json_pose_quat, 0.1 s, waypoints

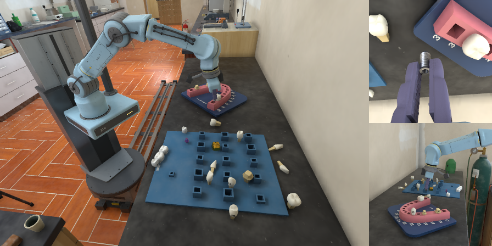R 680 247 105, 14 11 -98, -62 78 0, 11. Camera 1017 -368 491, -51 61 -61, 79 61 -6
{"arm": {"position": [0.680, 0.247, 0.105], "rotation": [0.083, -0.329, 0.940, 0.030], "gripper": 0.011}}

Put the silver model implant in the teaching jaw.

{"arm": {"position": [0.669, 0.334, 0.105], "rotation": [0.080, -0.332, 0.939, 0.030], "gripper": 0.000}}
